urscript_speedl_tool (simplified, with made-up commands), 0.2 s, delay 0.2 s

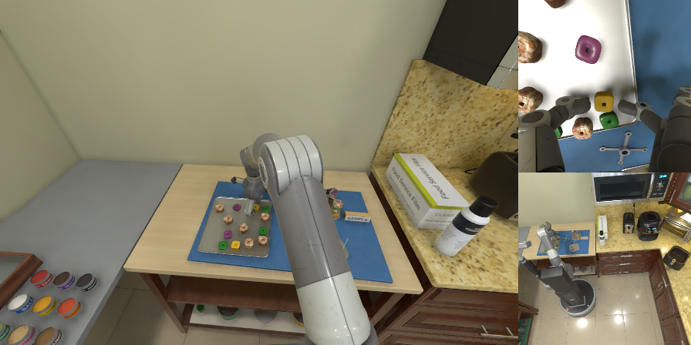R -15 724 656, 2 100 4, 37 -4 93, 42, tips 0 -34 158, 30 122 159, 0 32 160, -30 125 157. Base. Head -2 39. Camera 753, 0 63 78, 100 0 0

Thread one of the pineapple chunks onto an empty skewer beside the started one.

speedl(in_tool([0.000, 0.000, 0.000, 0.00, 0.00, 0.00]), a=5)
rq_move(201)
set_thumb([0.000, 0.032, -0.001])
set_index([0.000, -0.002, 0.006])
set_middle([0.000, -0.047, -0.002])
set_ring([0.000, 0.000, 0.000])
set_base([0.000, 0.000, 0.00])
set_head([0.00, 0.00])
